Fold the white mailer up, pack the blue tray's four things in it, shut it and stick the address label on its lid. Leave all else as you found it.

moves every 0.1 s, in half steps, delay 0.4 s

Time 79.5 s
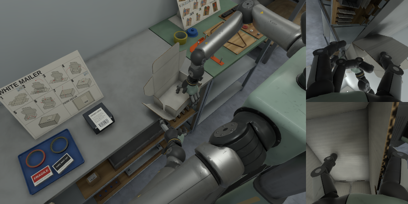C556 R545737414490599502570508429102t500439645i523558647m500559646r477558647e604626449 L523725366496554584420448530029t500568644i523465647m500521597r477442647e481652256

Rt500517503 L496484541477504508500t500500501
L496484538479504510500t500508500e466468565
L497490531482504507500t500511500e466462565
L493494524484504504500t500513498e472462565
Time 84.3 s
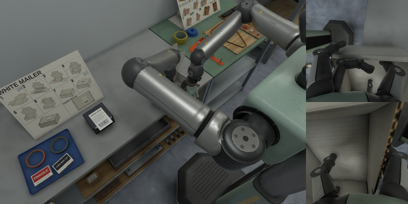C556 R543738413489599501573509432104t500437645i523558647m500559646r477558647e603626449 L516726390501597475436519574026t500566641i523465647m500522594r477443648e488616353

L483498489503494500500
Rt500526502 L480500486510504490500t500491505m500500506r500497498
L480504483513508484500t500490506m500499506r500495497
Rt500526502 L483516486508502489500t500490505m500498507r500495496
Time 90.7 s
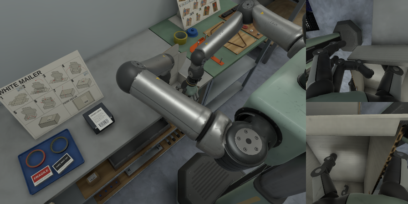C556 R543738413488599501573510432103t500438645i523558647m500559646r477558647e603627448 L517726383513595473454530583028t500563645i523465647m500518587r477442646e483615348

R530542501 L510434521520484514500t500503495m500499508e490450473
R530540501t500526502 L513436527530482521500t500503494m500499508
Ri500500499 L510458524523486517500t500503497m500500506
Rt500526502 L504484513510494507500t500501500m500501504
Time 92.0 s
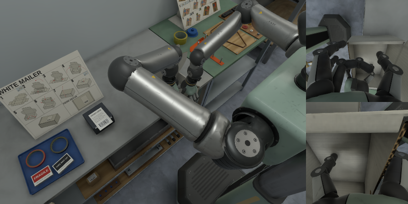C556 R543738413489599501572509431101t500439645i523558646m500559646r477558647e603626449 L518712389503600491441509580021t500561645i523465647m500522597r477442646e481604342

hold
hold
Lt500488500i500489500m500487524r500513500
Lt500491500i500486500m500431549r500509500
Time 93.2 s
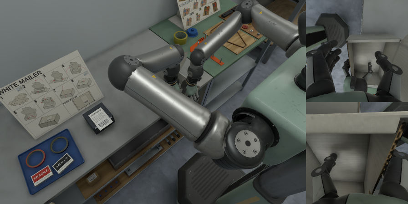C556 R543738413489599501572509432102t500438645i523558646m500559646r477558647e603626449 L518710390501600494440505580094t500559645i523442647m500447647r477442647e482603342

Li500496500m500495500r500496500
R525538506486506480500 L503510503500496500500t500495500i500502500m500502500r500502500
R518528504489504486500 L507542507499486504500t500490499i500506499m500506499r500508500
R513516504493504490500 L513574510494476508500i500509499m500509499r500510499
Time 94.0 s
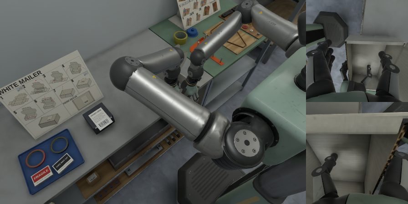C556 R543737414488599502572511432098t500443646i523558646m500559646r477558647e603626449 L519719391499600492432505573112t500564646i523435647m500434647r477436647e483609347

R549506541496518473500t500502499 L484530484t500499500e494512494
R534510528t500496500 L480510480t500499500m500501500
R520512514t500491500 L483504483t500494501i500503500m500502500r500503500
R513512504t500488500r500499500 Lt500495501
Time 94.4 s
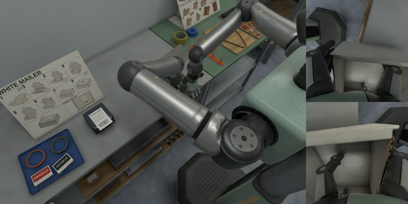C556 R550735421503600504565501424082t500459647i523558647m500559646r477558647e603624449 L520733391496600491428503569105t500563645i523441647m500441647r477441647e485619351

Rt500485500 L489504489t500494501i500504501m500503501r500504501
Rt500484499 Lt500493501i500504501m500504501r500504501
R508508503t500482499 L496504490497494500500
R520500506497498492500t500482498 L510502484497490500500t500495501i500501500m500502500
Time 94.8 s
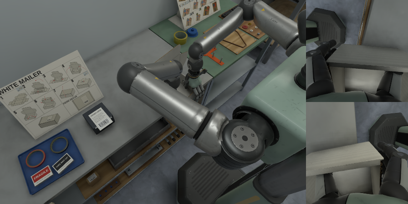C556 R554735425507600503563498423085t500456646i523558647m500559646r477558647e605623450 L518734390496600492429502570101t500562645i523443647m500442647r477443646e484618349

R525492506499494490500t500484498 L517502480499488499500t500496501m500500499r500501500
R507492501t500487498 L497502480t500497501i500499500
R482496496500504497500 L469502477497496500500t500498501m500499500
R456500487500508497500t500494499 L441502474497498500500t500499500m500499500
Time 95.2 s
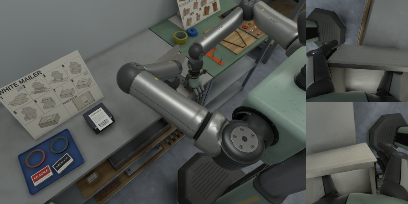C556 R555735424508600503565497424098t500443645i523558647m500559646r477558646e605623450 L519734389496600492427503568098t500561645i523446647m500445647r477445647e484619349

R439500484501510499500t500497499 L419502473499500499500i500499499m500499500r500499500
R434500482501510499500t500499500e441504463 L412502472499500499500
R435500483501510499500t500501500e443508460 L415502472497500500500
R436500484503510500500t500502500e446512458 L418502474499500501500t500498500i500501500m500501500r500502500e470510448
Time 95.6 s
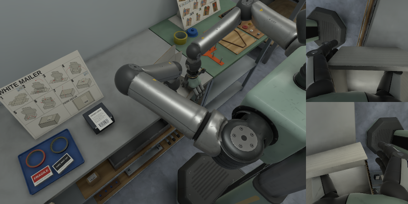C556 R551734422511599502566494425107t500434644i523558647m500559646r477558646e599623447 L515734386496600492426503567098t500560645i523446647m500444647r477445647e481618345

R436502484503510500500t500503500 L418502474r500502500e473514450
R435502483503510500500t500503501 L417502473497498500500e479508456
R435502483503510500500t500503501 L417502473497500500500t500499500
R436500484t500504501 L418502474499500501500e482516456
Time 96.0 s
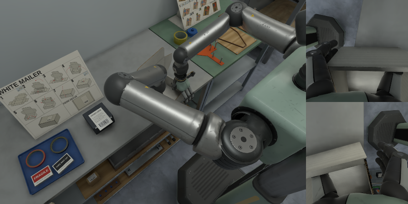C556 R535735417512599502564494423106t500435644i523558647m500559646r477558646e586625438 L498734382496600492429503570099t500560645i523445646m500444646r477444647e475618335

R438502486500508500500t500504501 L419502476499498501500e484516462
R452502489500510500500 L435502477497498500500
R466502491t500504500 L455500483
R477500489 L489498497
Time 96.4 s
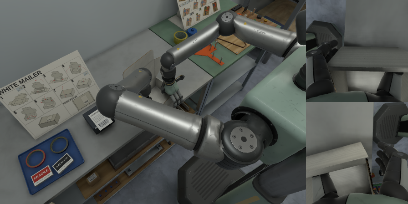C556 R519735412511599502561494421103t500437645i523558647m500559646r477558646e575628425 L481734378496600492431503573098t500560645i523446647m500444646r477445647e471619325

R483498483 L510496507
R490498487 L516496510
R500498494
Lt500501500i500496500m500498500r500496500
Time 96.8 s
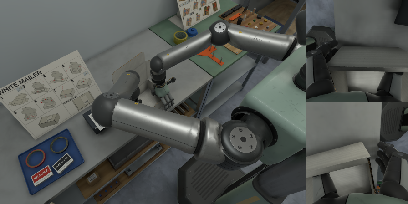C556 R510735408512599502559495419101t500440645i523558647m500559646r477558646e568630415 L472734376496600491432504573098t500560645i523446647m500444646r477445647e470620322

hold
R503498500t500499500 Lm500498500
hold
hold
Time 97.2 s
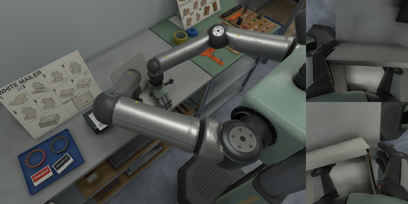C556 R508735407512599501558494419099t500442645i523558647m500559646r477558646e567630413 L474734377496600491431504572097t500559645i523445647m500444647r477445647e470620323

Rt500499500
hold
R506494500501500504500 L503496497
R507492499503498506500 L504496496
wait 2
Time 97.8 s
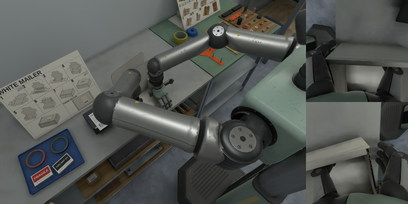C556 R508735407512599501558494419100t500441645i523558647m500559646r477558646e567630413 L474734377496600491431504572100t500560645i523442647m500443647r477442647e470620323

hold
hold
R503498500
hold
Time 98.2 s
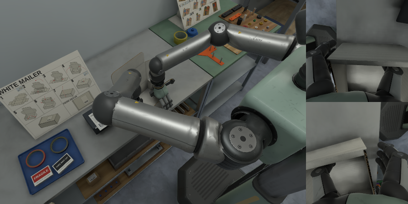C556 R509734407509600503559497419100t500441645i523558647m500559646r477558646e568629416 L474733377496600491431504572100t500560645i523442647m500443647r477442647e470619323

R506496500 L506496497
hold
R506496500
hold
hold
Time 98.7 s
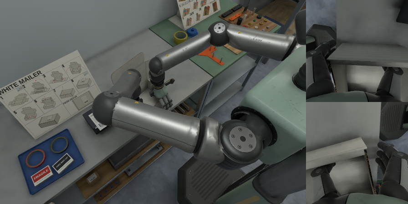C556 R509734407509600503559497419100t500441645i523558647m500559646r477558646e568629416 L474733377496600491431504572100t500560645i523442647m500443647r477442647e470619323

R507454510497480508500t500501500m500498500r500499500
R510408521494462517500t500504500i500497500m500495500r500495500 L507498501
R516388527489472523500t500508500i500493500m500492500r500492500 L527496513506498497500
R521394527482490524500t500511500i500490500m500490500r500489500 L545494526510496493500
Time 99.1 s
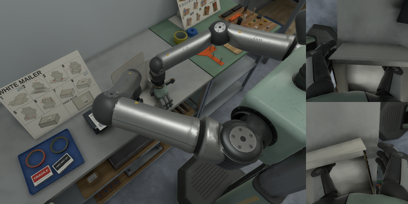C556 R509733407509600503559497419100t500441645i523558647m500559646r477558646e568629416 L474733377496600491431504572100t500560645i523442647m500443647r477442647e470619323

R518406541472496534500t500509500i500489500m500489500r500489500 L551494528511496492500
R513422555465494544500t500507500i500489500m500488500r500489500 L551496531511496492500
R513434564463494548500t500505500i500489500m500488500r500489500 L552498533511496492500
R511436565462496549500t500506500i500489500m500488500r500488500 L551498531511496492500
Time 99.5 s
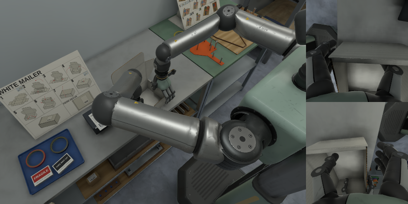C556 R510718410498600499572501431093t500444645i523555647m500554646r477554646e578617429 L476733378497600493430503572100t500560645i523442647m500443647r477442647e470620323

R510436564462496549500t500507500i500488500m500489500r500488500e630540551 L544502524508498492500
R508438562462494549500t500508500i500488500m500488500r500488500e607544531 L534512517507498493500
R501444558463494551500t500509500i500489500m500494500r500495500 L518524510
R491448557462496552500t500511500i500494500m500495500r500495500 L506530503
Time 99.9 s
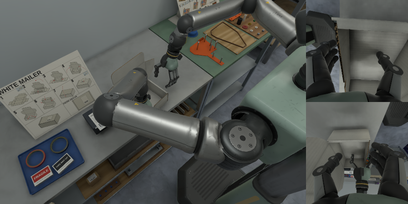C556 R512698423466590473574508433068t500453645i523540647m500539646r477539646e614617453 L488733386504600502428502569100t500560645i523442647m500443647r477442647e470622323

R472460548462496549500t500512500i500496500m500496500r500496500 L503522497501500499500t500499500
R449474537462494549500t500508500i500499500m500500501r500499500
R426486525462494549500t500506499i500495499m500496500r500496500
R421494520465496547500t500501500i500499500m500499500r500499500
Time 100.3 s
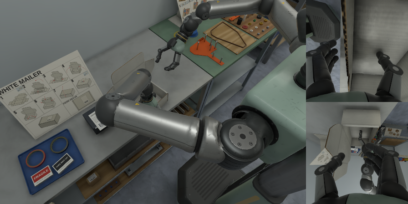C556 R512685435439561449572517433048t500462645i523527647m500528646r477528647e634627458 L494735390507600507427501568100t500560645i523442647m500443647r477442647e470625324

R449500508479498530500t500504500 Lt500497502
Rt500506499i500498499m500497499r500498499 Lt500497502
Rt500512496i500494498m500494498r500494498
Rt500501500i500501500m500501500r500501500
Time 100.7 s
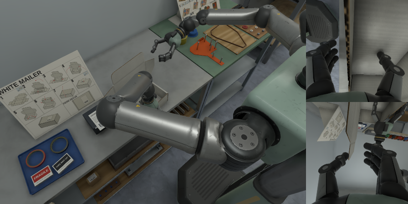C556 R500678443426519435568523430036t500471645i523523647m500525647r477524646e624645453 L494736390505599509427498568101t500561644i523442647m500443647r477442647e470626323

Rm500502501
hold
R496500499 Lt500497502
R494502497 L501516496
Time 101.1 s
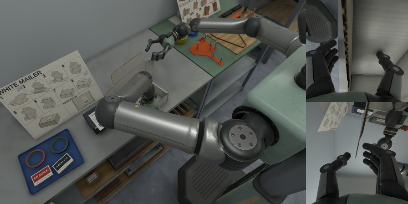C556 R496678443425509434566525429025t500478643i523520646m500521646r477521645e621648452 L494736390505599510427497568100t500561645i523442647m500443647r477442647e470626323

hold
Lt500497501
R499500501
Lt500497501
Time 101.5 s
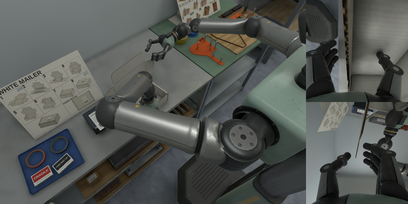C556 R496678443425509434566525429031t500475645i523524647m500524647r477524646e621648452 L494736390505599510427497568100t500560645i523442647m500443647r477442647e470625323

R499500499 Lt500497501
R484502482 L503524494
R469508460501502501500 L503532494
R458510449503502503500 L503532492
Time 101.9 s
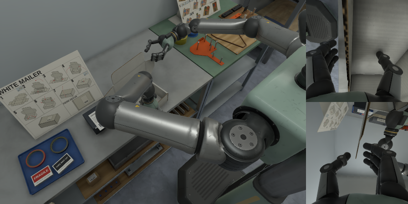C556 R495678443425509434566525429032t500475645i523524647m500524647r477524646e620648452 L494736390505599510427497568100t500560645i523442647m500443647r477442647e470625323

R458512452504500504500
R472508466521500521500 L501530493
R490500487542502540500
R500496497554504548500
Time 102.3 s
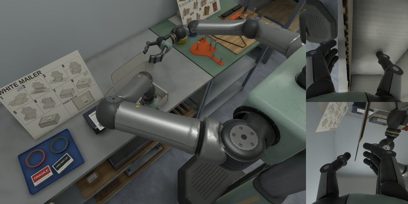C556 R491679437425509434565526429032t500474645i523524647m500524647r477524646e617650450 L494736390504599511426495568100t500560645i523442647m500443647r477442647e470626323

R501498499558504550500 Lt500496502
R496504499558508547500
R490508501558514544500
R487512501561518541500t500501500i500498500
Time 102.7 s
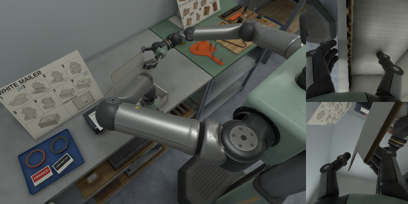C556 R486680431423507437557554438032t500474645i523524647m500524647r477524646e617651450 L494736390503599512427494568100t500560645i523442647m500442646r477442647e470626323

R484516501566518538500t500501500i500498500m500499500 Lt500495502
R483518503569518535500t500505499i500497499m500498499r500499500 Lt500494502
R482520504571516531500t500509498i500495499m500496499r500497500e494478506 Lt500493502
R482522507571512526500e484476504 Lr500501500e507510521
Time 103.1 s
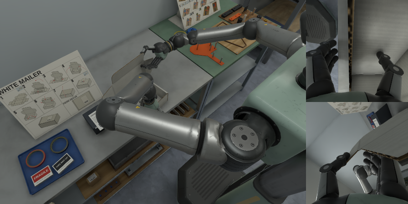C556 R486680431416506445528591468034t500472645i523527647m500524647r477524646e620650451 L494737390503599512427494568101t500561645i523442647m500442646r477442647e470626323

R480522506574510523500t500507498 Lt500492502
R484516504549506513500t500503499i500501500m500500501r500501500
R492508503523502506500t500501499m500501500
Rt500499500r500502500 Lt500491502
